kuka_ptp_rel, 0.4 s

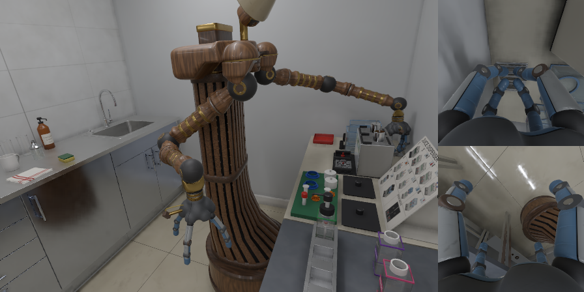R joints -6 -58 71 130 54 -97 -131, 3 -616 57, 0 0 -100, 0 100 0, 195, tips 0 -110 179, 109 0 179, 0 109 179, -109 0 179. L joints 42 77 -102 53 -95 67 -123, 857 448 45, 11 0 -99, -72 -68 -8, 21, tips 0 20 179, 21 0 179, 0 -20 179, -20 0 179. Torso joints 362. Base. Camera 383 -1243 695, -37 86 -36, 93 36 -9

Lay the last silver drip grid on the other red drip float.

L: PTP_REL {A1 0.01, A2 -0.24, A3 -0.10, A4 -0.14, A5 -0.09, A6 -0.23, A7 -0.09}
L: GRIP(21.0)
